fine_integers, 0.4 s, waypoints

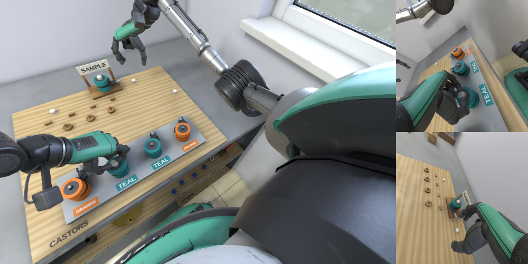R 659 -171 156, 1 0 -100, 64 77 1, 60, tips 15 9 125, 24 84 126, 6 84 125, -10 40 66, -21 39 59. L 363 25 72, 0 0 -100, -18 98 0, 5, tips 18 -32 106, 18 -60 108, 6 -43 68, -10 -41 60, -22 -40 55. Base. Camera 116 -44 498, 41 -36 -84, -57 -82 7
65909,-17079,15556,10584,29511,87,6018,1485,891,12451,2396,8424,12552,597,8394,12535,-993,4024,6629,-2141,3870,5948,36329,2531,7243,2850,-31256,-8,489,1799,-3183,10570,1826,-6003,10755,640,-4341,6769,-1021,-4141,6024,-2172,-3997,5467,0,0,0

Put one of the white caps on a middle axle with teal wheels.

65919,-17069,15556,10585,29512,85,6026,1491,866,12453,2396,8399,12553,594,8408,12535,-1006,4039,6588,-2064,3884,5948,36343,2538,7347,2848,-31254,-13,732,1823,-2960,10659,1802,-6214,10791,637,-4340,6780,-1027,-4149,6026,-2135,-3993,5475,-6,11,1
